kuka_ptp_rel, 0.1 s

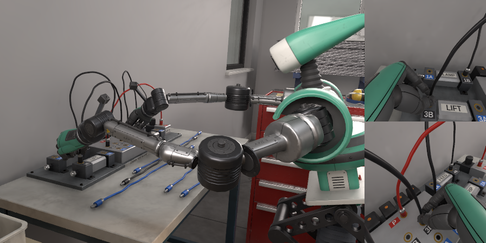R joints 107 -6 -91 48 40 -78 135, 762 57 98, 56 31 -77, 47 -88 -1, 0, tips 16 40 126, 16 56 127, 6 44 67, -10 42 59, -22 40 54. L joints 82 57 -55 71 87 -44 37, 738 345 93, 28 -61 -74, -93 -35 -6, 0, tips 19 -33 125, 17 -51 125, 7 -44 70, -10 -41 62, -21 -39 56. Torso joints 133. Base. Camera 76 1103 413, 38 -90 -21, -92 -40 5

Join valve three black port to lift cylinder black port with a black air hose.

R: PTP_REL {A1 0.01, A2 0.03, A3 0.00, A4 0.07, A5 0.00, A6 -0.02, A7 0.02}
R: SET_thumb({thumb_x -1.6, thumb_y -16.0, thumb_z 3.9})
R: SET_index({index_x -2.8, index_y 16.0, index_z 4.9})
R: SET_middle({middle_x 0.0, middle_y 0.0, middle_z 3.6})
R: SET_little({little_x 0.5, little_y -1.1, little_z 1.7})
L: SET_thumb({thumb_x -1.0, thumb_y 8.0, thumb_z 0.0})
L: SET_index({index_x -2.0, index_y -10.0, index_z 1.0})
L: SET_middle({middle_x 0.0, middle_y 0.0, middle_z 2.0})
L: SET_ring({ring_x 0.0, ring_y 0.0, ring_z 1.0})
L: SET_little({little_x 0.0, little_y 0.0, little_z 1.0})
